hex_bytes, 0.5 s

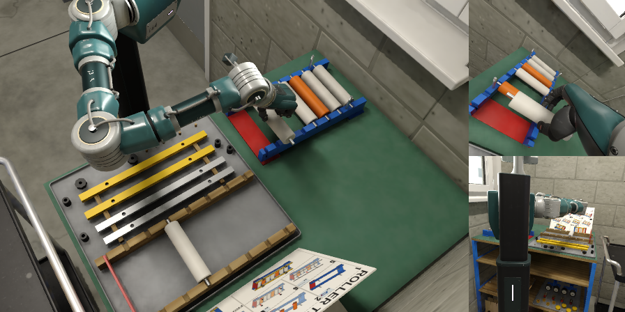R 146 862 648, 0 100 1, 84 -1 54, 28, tips 15 25 124, 24 68 125, 6 68 125, -10 43 56, -22 42 51. Base. Camera 1013, 5 86 51, 100 -5 0

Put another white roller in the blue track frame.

A55C3B96C78A7FD825DB78007DF80E7FE80E80280680C80D800800800800800800800800800
